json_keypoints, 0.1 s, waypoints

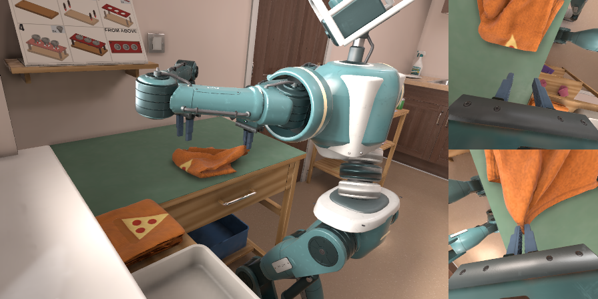R 389 4 74, 0 0 -100, 100 5 0, 7. L 399 300 171, 0 2 -100, -100 -4 0, 40. Base. Camera -373 796 516, 69 -61 -39, -64 -77 7
{"right": {"points": [389.2, 4.3, 193.7, 375.6, 3.7, 73.7, 402.7, 4.9, 73.7]}, "left": {"points": [399.6, 297.7, 290.6, 369.5, 298.5, 170.7, 429.0, 300.6, 170.6]}, "base": [0.0, 0.0, 0.000]}

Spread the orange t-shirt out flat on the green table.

{"right": {"points": [389.3, -0.3, 194.2, 375.3, -0.7, 74.3, 402.8, 0.4, 74.2]}, "left": {"points": [399.9, 296.7, 290.4, 369.8, 297.5, 170.4, 429.4, 299.7, 170.3]}}
